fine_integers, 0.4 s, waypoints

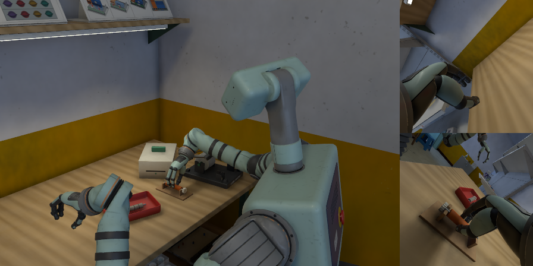R 547 -353 832, 7 28 -96, 22 93 29, 13, tips 13 26 104, 18 51 105, 4 52 105. L 578 159 976, 42 0 -91, -91 -1 -42, 34, tips 13 -16 104, 18 -62 105, 4 -63 105. Base. Camera -41 738 1502, 38 -86 -35, -91 -41 1
54749,-35346,83227,3514,30540,4539,1279,1296,2621,10424,1794,5125,10510,382,5194,10515,57770,15928,97633,-19865,19747,-4383,3388,1306,-1603,10408,1772,-6229,10522,350,-6272,10532,0,0,0

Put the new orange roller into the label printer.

54696,-35314,86072,3511,30537,4537,15,1398,4287,9842,1673,4023,10114,384,4480,10246,57771,15931,97638,-19872,19752,-4393,3394,1317,-1581,10410,1769,-6245,10525,353,-6225,10561,3,10,4
